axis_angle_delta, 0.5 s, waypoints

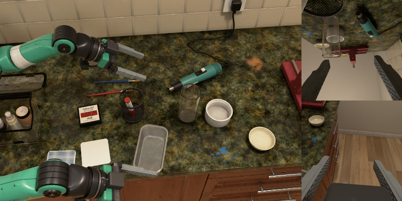R 532 -199 1110, 84 0 -54, 0 -100 0, 80. L 532 200 1109, 84 0 -54, 0 100 0, 80. Base. Camera 504 -482 1896, 5 57 -82, 100 -9 0

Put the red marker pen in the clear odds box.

right position: 0.3 -0.1 0.1
left position: 0.3 -0.1 0.1
base: 8.3 -1.7 0.0
